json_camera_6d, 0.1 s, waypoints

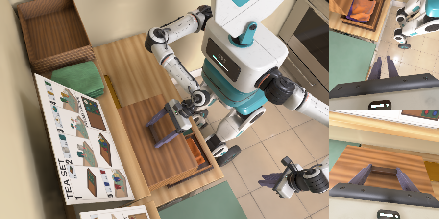R -47 105 1095, -71 57 42, -39 -81 45, 90. L 411 294 1085, -30 24 92, 66 -65 38, 20. Base. Camera 1230, 3 -49 -87
{"right": {"position": [-0.047, 0.105, 1.095], "rotation": [-0.591, -0.153, -0.792, -0.390, -0.805, 0.446], "gripper": 0.090}, "left": {"position": [0.411, 0.294, 1.085], "rotation": [-0.688, -0.725, -0.037, 0.660, -0.645, 0.385], "gripper": 0.020}, "base": [0.000, 0.000, 0.000]}

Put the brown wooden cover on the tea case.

{"right": {"position": [-0.028, 0.102, 1.098], "rotation": [-0.599, -0.154, -0.785, -0.371, -0.816, 0.443], "gripper": 0.080}, "left": {"position": [0.412, 0.293, 1.085], "rotation": [-0.688, -0.725, -0.036, 0.660, -0.645, 0.385], "gripper": 0.020}, "base": [0.000, 0.000, 0.000]}
